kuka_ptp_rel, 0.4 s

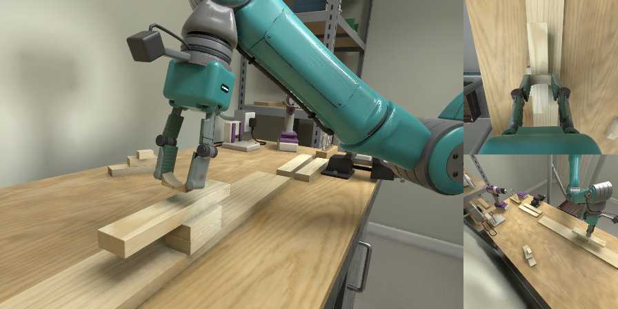R joints -40 39 87 11 -115 -49, 811 479 113, 3 25 -97, 100 7 5, 37. Camera 583 731 215, 51 -83 -22, -84 -54 6

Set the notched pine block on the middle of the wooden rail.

PTP_REL {A1 0.20, A2 -0.74, A3 -0.65, A4 0.30, A5 0.89, A6 -0.19}
GRIP(27.3)
